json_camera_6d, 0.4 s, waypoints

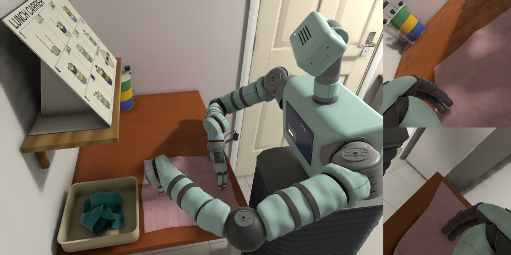R 101 192 967, -1 81 58, 6 58 -81, 44, tips 12 11 105, 17 67 105, 3 67 105. L -121 207 942, -1 80 60, 43 54 -72, 44, tips 13 -11 104, 18 -67 105, 4 -68 105. Base. Camera 753, 1 -80 -59
{"right": {"position": [0.101, 0.192, 0.967], "rotation": [0.998, -0.028, 0.054, 0.060, 0.584, -0.810], "gripper": 0.044, "thumb": [0.012, 0.011, 0.105], "index": [0.017, 0.067, 0.105], "middle": [0.003, 0.067, 0.105]}, "left": {"position": [-0.121, 0.207, 0.942], "rotation": [0.904, -0.248, 0.349, 0.428, 0.544, -0.722], "gripper": 0.044, "thumb": [0.013, -0.011, 0.104], "index": [0.018, -0.067, 0.105], "middle": [0.004, -0.068, 0.105]}, "base": [0.000, 0.000, 0.000]}

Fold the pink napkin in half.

{"right": {"position": [0.101, 0.204, 0.976], "rotation": [0.998, -0.028, 0.055, 0.060, 0.584, -0.809], "gripper": 0.043, "thumb": [0.012, 0.011, 0.104], "index": [0.017, 0.067, 0.105], "middle": [0.003, 0.067, 0.105]}, "left": {"position": [-0.122, 0.220, 0.951], "rotation": [0.904, -0.246, 0.351, 0.428, 0.544, -0.721], "gripper": 0.044, "thumb": [0.013, -0.011, 0.104], "index": [0.018, -0.067, 0.105], "middle": [0.004, -0.068, 0.105]}, "base": [0.000, 0.000, 0.000]}
